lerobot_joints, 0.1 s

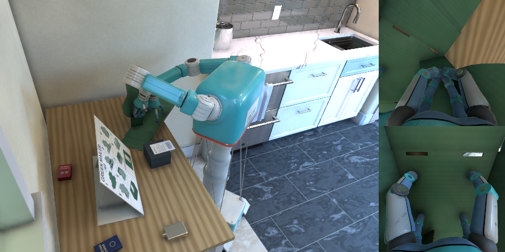R joints 81 6 -78 61 80 -80 -76, 461 52 814, 0 0 -100, -84 55 0, 118, tips 0 -66 124, 66 0 123, 0 66 123, -66 0 124. L joints 107 43 -116 106 84 -60 -2, 481 190 884, 26 20 -94, -8 98 18, 4, tips 0 8 123, 5 0 121, 0 -9 123, -6 0 123. Torso joints 419. Base. Camera -376 1232 1870, 35 -71 -62, -87 -49 7
{"right_j1.pos": 81.2, "right_j2.pos": 6.2, "right_j3.pos": -78.4, "right_j4.pos": 61.5, "right_j5.pos": 80.1, "right_j6.pos": -80.5, "right_j7.pos": -76.1, "right_grip.pos": 94, "right_thumb_x.pos": 0.0, "right_thumb_y.pos": -65.9, "right_thumb_z.pos": 123.6, "right_index_x.pos": 65.9, "right_index_y.pos": 0.0, "right_index_z.pos": 123.2, "right_middle_x.pos": 0.0, "right_middle_y.pos": 65.9, "right_middle_z.pos": 123.2, "right_ring_x.pos": -66.2, "right_ring_y.pos": 0.0, "right_ring_z.pos": 123.6, "left_j1.pos": 107.3, "left_j2.pos": 43.1, "left_j3.pos": -115.8, "left_j4.pos": 105.9, "left_j5.pos": 83.7, "left_j6.pos": -60.4, "left_j7.pos": -2.2, "left_grip.pos": 3, "left_thumb_x.pos": 0.0, "left_thumb_y.pos": 8.3, "left_thumb_z.pos": 122.8, "left_index_x.pos": 4.8, "left_index_y.pos": 0.0, "left_index_z.pos": 120.7, "left_middle_x.pos": 0.0, "left_middle_y.pos": -8.6, "left_middle_z.pos": 123.4, "left_ring_x.pos": -5.7, "left_ring_y.pos": 0.0, "left_ring_z.pos": 123.4, "t1.pos": 419.5, "forward.pos": 0.0, "left.pos": 0.0, "turn_left.pos": 0.0}

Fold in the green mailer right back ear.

{"right_j1.pos": 80.5, "right_j2.pos": 5.8, "right_j3.pos": -78.8, "right_j4.pos": 60.4, "right_j5.pos": 80.0, "right_j6.pos": -79.9, "right_j7.pos": -76.4, "right_grip.pos": 92, "right_thumb_x.pos": 0.0, "right_thumb_y.pos": -65.0, "right_thumb_z.pos": 123.9, "right_index_x.pos": 64.3, "right_index_y.pos": 0.0, "right_index_z.pos": 124.0, "right_middle_x.pos": 0.0, "right_middle_y.pos": 64.1, "right_middle_z.pos": 123.8, "right_ring_x.pos": -62.3, "right_ring_y.pos": 0.0, "right_ring_z.pos": 124.9, "left_j1.pos": 105.5, "left_j2.pos": 42.3, "left_j3.pos": -116.1, "left_j4.pos": 103.3, "left_j5.pos": 84.5, "left_j6.pos": -59.7, "left_j7.pos": -4.3, "left_grip.pos": 0, "left_thumb_x.pos": 0.0, "left_thumb_y.pos": 5.1, "left_thumb_z.pos": 121.1, "left_index_x.pos": 2.7, "left_index_y.pos": 0.0, "left_index_z.pos": 121.0, "left_middle_x.pos": 0.0, "left_middle_y.pos": -2.4, "left_middle_z.pos": 120.4, "left_ring_x.pos": -0.7, "left_ring_y.pos": 0.0, "left_ring_z.pos": 120.4, "t1.pos": 418.3, "forward.pos": 0.3, "left.pos": 0.0, "turn_left.pos": 0.0}
